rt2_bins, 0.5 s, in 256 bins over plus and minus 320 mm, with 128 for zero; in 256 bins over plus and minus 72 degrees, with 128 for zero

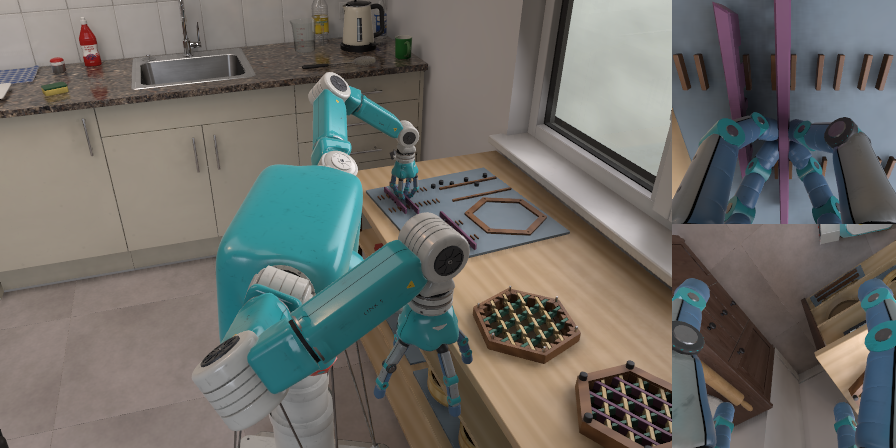R 303 -445 345, 0 0 -100, 83 56 0, 126, tips 0 -73 123, 72 0 123, 0 72 123, -72 0 123. L 219 678 32, 1 0 -100, 28 96 0, 9, tips 0 11 122, 12 0 122, 0 -12 122, -11 0 122. Base. Camera 293 -1094 974, -14 85 -51, 99 15 -3

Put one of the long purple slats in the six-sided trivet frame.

0 128 128 128 128 128 128 0 128 128 128 128 128 128 128 128 128 128 128 128 137 110 147 128 128 110 255 128 128 128 128 128 128 128 128 128 128 128 128 128 128 128
